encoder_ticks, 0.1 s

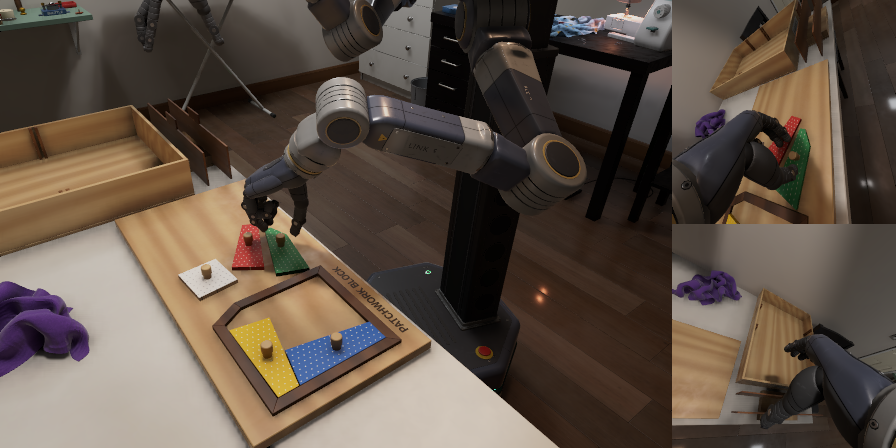R joints -50 85 31 62 -53 -98 7, 582 62 289, 0 0 -100, 100 0 0, 96, tips 15 -12 123, 21 106 124, 4 106 125, -13 107 122, -28 104 102. L joints 76 60 -70 94 79 -77 -31, 482 328 63, 0 0 -100, -77 64 0, 36, tips 15 -21 124, 24 -72 126, 6 -72 125, -10 -40 66, -22 -39 59. Torso joints 521. Camera 579 989 506, -23 -80 -56, -96 28 -1
1479,3012,2404,2748,1446,931,2129,96,15,-12,123,21,106,124,4,106,125,-13,107,122,-28,104,102,2909,2733,1247,3112,2944,1173,1691,36,15,-21,124,24,-72,126,6,-72,125,-10,-40,66,-22,-39,59,521

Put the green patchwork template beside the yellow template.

1479,3012,2404,2748,1446,931,2129,96,15,-12,123,21,106,124,4,106,125,-13,107,122,-28,104,102,2909,2732,1247,3112,2944,1174,1690,34,15,-24,124,24,-70,126,6,-70,125,-10,-40,65,-21,-39,59,521
